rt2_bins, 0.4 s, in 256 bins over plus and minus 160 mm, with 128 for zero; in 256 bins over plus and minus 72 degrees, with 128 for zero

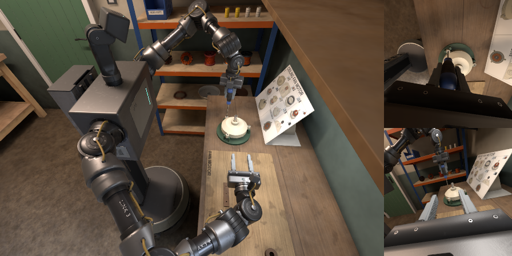R 550 -149 1011, 0 100 -1, 100 0 0, 50. L 522 247 1017, 0 0 -100, 96 -28 0, 29. Base. Camera 421 -573 1628, -10 68 -73, 99 10 -4

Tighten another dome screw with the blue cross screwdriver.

0 128 128 128 128 128 128 138 127 129 128 128 128 46 255 128 128 128
